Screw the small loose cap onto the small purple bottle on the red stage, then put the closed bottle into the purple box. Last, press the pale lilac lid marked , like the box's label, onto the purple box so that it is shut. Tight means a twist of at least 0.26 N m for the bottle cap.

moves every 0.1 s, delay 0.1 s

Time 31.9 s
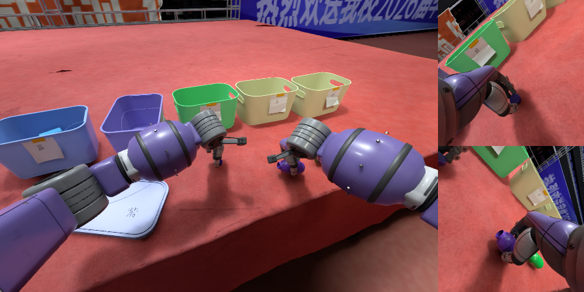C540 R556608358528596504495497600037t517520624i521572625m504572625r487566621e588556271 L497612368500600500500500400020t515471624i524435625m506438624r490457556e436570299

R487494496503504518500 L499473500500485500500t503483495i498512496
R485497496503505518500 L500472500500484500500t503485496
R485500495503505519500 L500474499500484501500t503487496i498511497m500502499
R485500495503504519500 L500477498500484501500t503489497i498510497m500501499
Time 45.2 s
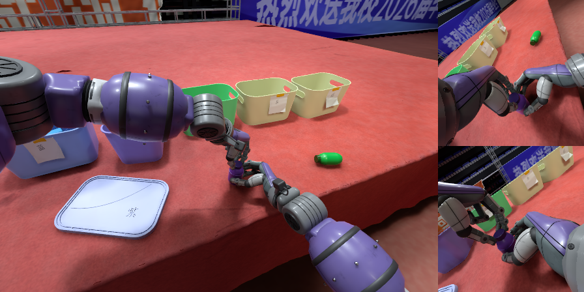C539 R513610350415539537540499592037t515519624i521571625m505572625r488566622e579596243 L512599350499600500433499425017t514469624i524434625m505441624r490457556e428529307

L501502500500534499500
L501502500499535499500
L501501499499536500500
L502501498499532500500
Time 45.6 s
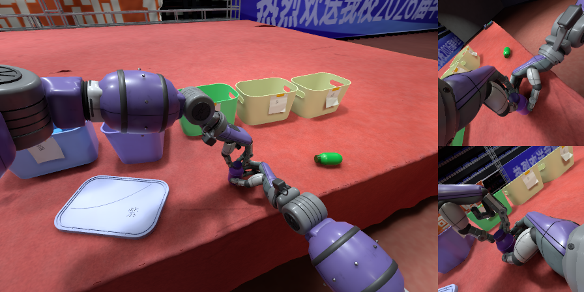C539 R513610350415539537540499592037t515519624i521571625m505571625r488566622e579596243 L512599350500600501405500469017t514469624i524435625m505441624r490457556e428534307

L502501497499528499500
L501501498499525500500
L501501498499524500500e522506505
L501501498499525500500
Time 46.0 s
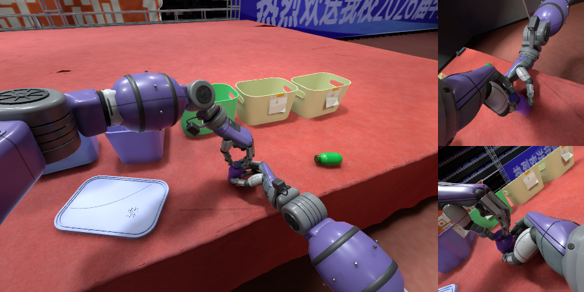C539 R513610350415539537540499592037t514519624i521570625m505571625r488566622e579596243 L512599350500600501401500511017t514469624i524435625m505441624r490457556e434541308

L501501497499525500500
L501501497499525501500
L501500497499524501500
Rt503541485i499481494m500490497 L500500498499519501500
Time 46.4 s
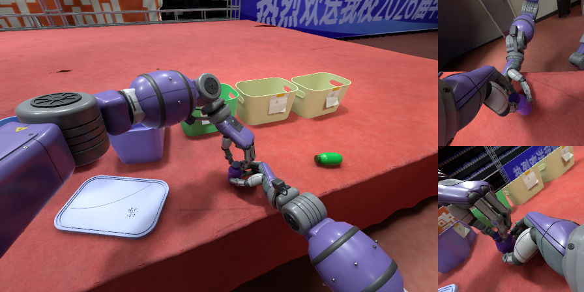C539 R513610350416539537540499592037t514518624i521570625m505571625r488566621e579596243 L512599350501600501411500545017t516470624i524435625m505441624r490457556e445543309

L500501498499514501500t502464483i497522491m500512494
hold
L500500497499503501500
Lt499464483m500511495
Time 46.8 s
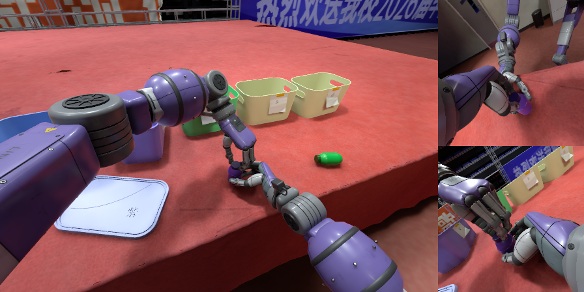C539 R513610350416539537540499592037t514518624i522570625m505571625r488566621e578597243 L512599350501600501421500562017t518470624i522434625m505442624r490457556e453543310

hold
hold
L499500498499505500500
L499500498499509500500t498464484
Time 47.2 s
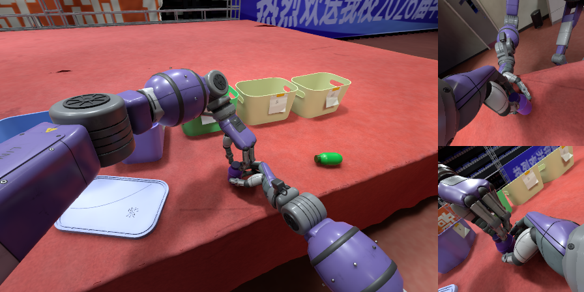C540 R513610350416539537540499592037t514518624i522569625m505571625r488565621e578597243 L512599350500600501422500562017t518470624i522434625m505442624r490457556e453543310

L500500498499511501500
L500500497499511501500
L500500497499508501500t496464483m500510495
Rt504542485i498482495m499491498 L499500498
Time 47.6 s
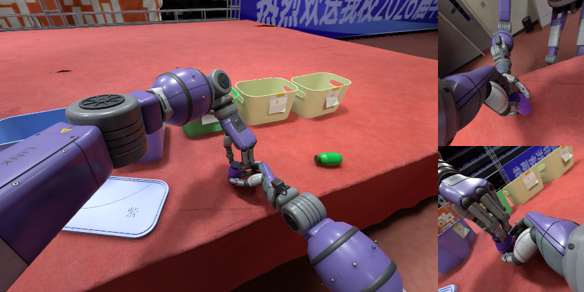C540 R513610350416539537540499592037t515518625i522569625m505570624r488565621e578597243 L512599350501600501431500572017t519470624i521434625m505443624r490457556e460543309

hold
hold
L499500497499506501500t494464483
L499500497499510501500
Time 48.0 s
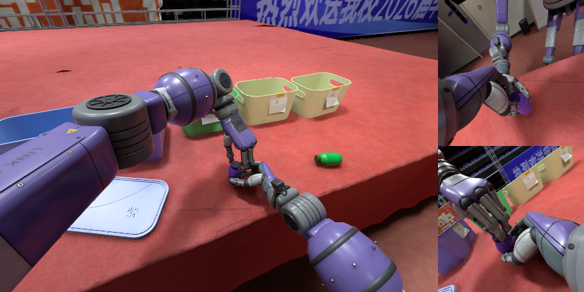C540 R513610350416539538540499592037t515518625i521569625m504570624r488565621e578597243 L512599350501600501432500574017t519470624i521434625m505443624r490457556e461543309

L500500498499512501500
L499500498499511501500t493464483m501509496
L499499497499507502500
Rt502542484m500493499r500498500 Le506498497
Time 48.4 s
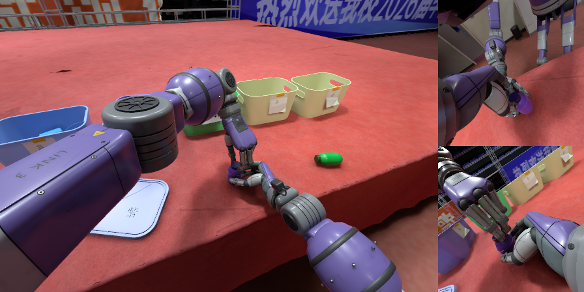C540 R513610350416539538540499592037t516517625i521569625m504570624r488564621e578597243 L512599350502600500443500582015t515469624i521434625m505444623r490457556e474543307

L498500497499502501500t497466484i500523491m500506497
Le498500500
hold
Rt502543484i499483495r501499500
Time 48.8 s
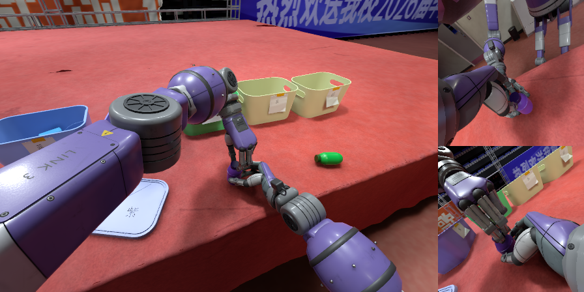C540 R513610350416539538540499591037t516517625i521569625m504570625r488564621e578597243 L513599350501600501444500583015t514469624i525435625m506444624r490457556e475542306

Li495521492
Lt497473489i496516494m500504498
L499499498t498491497i499506498m500502499
L500499498t500501500i501500500m500499500
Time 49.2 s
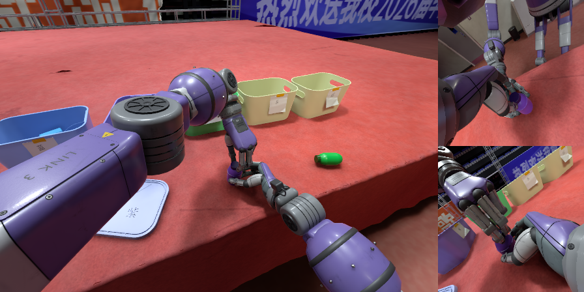C540 R513610350416539538540499591037t516517625i520569625m504570625r488564621e577597242 L513599350501600501444500583015t514469624i524434625m506444624r490457556e475543306

Li502499500
L499500498t499500500i501498500m500497500e497499500
L498501498499498501500t498500499i501498500m500496500e479500507
L496501498499494501500t498504500i500495500m501490501r500501502e463501510
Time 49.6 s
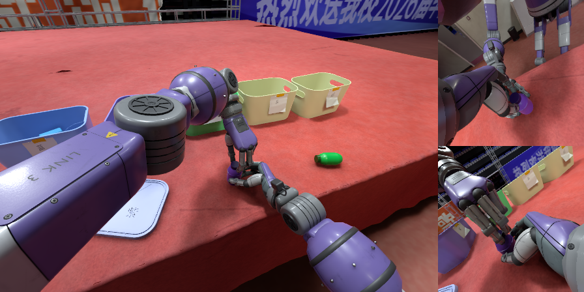C540 R513610350416539537540499592037t516517625i520569625m504570625r488565621e578597243 L513599350501600501445500583020t516473624i526433625m505444623r490457556e476542306

L496500498499486501500t499507500i499493500m501482502r500501505
L498500498499477501500i498495500m501480502r500501506
Ri500482495r500497499 L499499498499467500500t501503500i498499500m501481502r500501505
R501504500499500500500i500478493m501490497 L500499499499459500500m500496500r500501505e439497499
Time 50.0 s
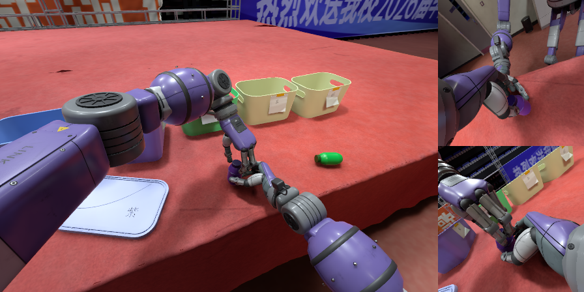C539 R513610350416539537540499592037t518520624i520572625m504571626r488565622e578596243 L512599349500600501425499566038t515479624i525426625m506426625r490458561e458542310

L499500499499456500500m500503500r500501504
L500500500500456500500m500506500
Rt499540485r500496499 L500500500500455499500r500500502e462485493
L500499500500457499500
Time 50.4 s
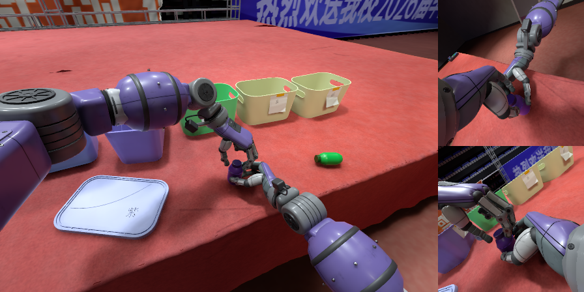C540 R513610350415539537540500592037t518520624i521572625m504571626r488565621e578596243 L512599349499600501400499508037t515479624i524428625m506427625r490460565e435540308

L500499500500461499500
L501500500499464499500
L501500501499467499500e498484499
Rt498540485i500478494r501497499 L500500501500473499500
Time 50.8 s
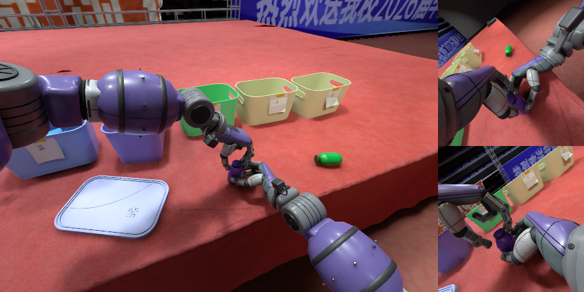C539 R513610350415538537540500592037t518520624i521572625m504571626r488565621e578596243 L512599349500600500412500453036t515479624i524428625m506428625r490459566e427531306

L500500501500480500500
L500499501500490500500
hold
Rt497540485r500495498
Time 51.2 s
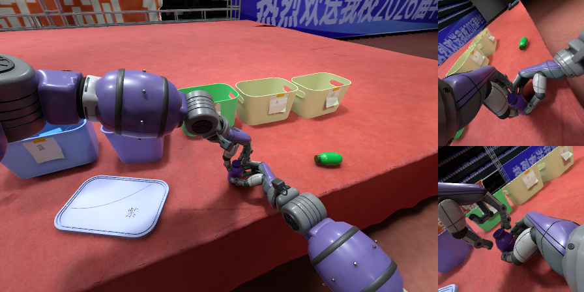C539 R513610350415539537540500592037t517520624i522572626m505572626r488566621e578596243 L512599349500600500425500434036t515479624i524428625m506428625r490459566e427528306

hold
hold
R501504501
L500501501
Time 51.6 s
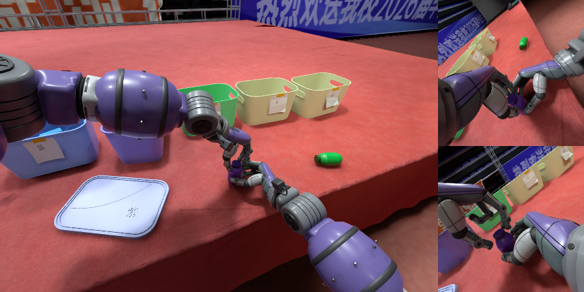C539 R513610350415538537540500592037t516520624i522572626m505572626r488565621e578596243 L512599349500600500425500434036t515479624i524428625m506428625r490459566e427528306

hold
hold
L501501501t500499500i500502500m500502500
Lt500496500i500504500m500504500
Li500504500m500505500
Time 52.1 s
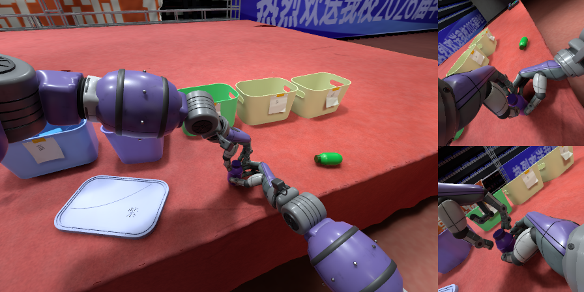C539 R513610350415538537540500592037t516520624i522572625m505571626r488565621e578596243 L512599350500600500425500434035t515479624i524429625m506429625r490459566e427529306

L501500500t500496500i500504500m500504500
Lt500497500i500504500m500504500
L500500500500501500500t500497500i500504500m500505500
L500501500500507500500t500497500i500504500m500499500
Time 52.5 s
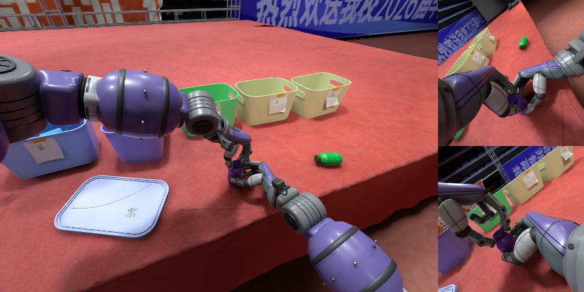C539 R513610350415538537540500592037t515520624i522572625m505572626r488566621e578596243 L512599350500600500425500434026t515474624i524434625m506433625r490459566e427529306

L500501500500514500500t500496500i500504500m500499500
L500501501500518500500t500501500i500505500
L500500501500521500500t500494499i499503499m500506499r500500499
L500500501500522500500t501480494i498509497m500512496r500500497
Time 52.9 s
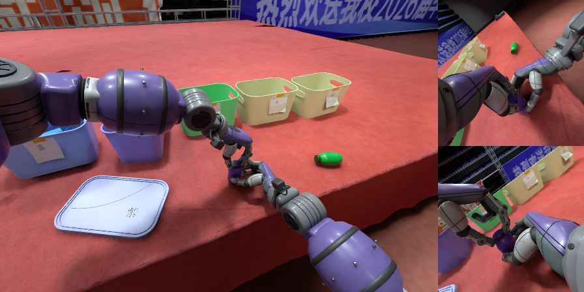C539 R513610350415539537540500592037t515520624i522572626m505572626r488566621e578596243 L512599349500600500413500451023t516473624i524437626m506433625r490459566e427530306

L499501500500522500500t501476492i498509496m499512495
L500501500500519500500t501476491i499510496m499511495r500500497
L500500500500515500500t499476491i499511496m499512495r500500497
Rm500489497r501496499 L500500500500509500500t498475490i499512496m500513495
